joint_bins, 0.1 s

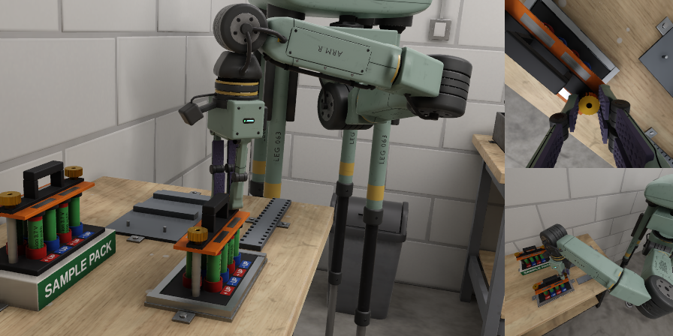R joints -12 103 78 93 76 101 -15, 647 -309 914, 0 0 -100, -93 -36 0, 24. Torso joints 579. Base. Camera 1444 -400 1165, -96 15 -25, 14 99 6

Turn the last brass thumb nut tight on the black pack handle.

128 130 129 127 126 127 171 30 127 128 128 128
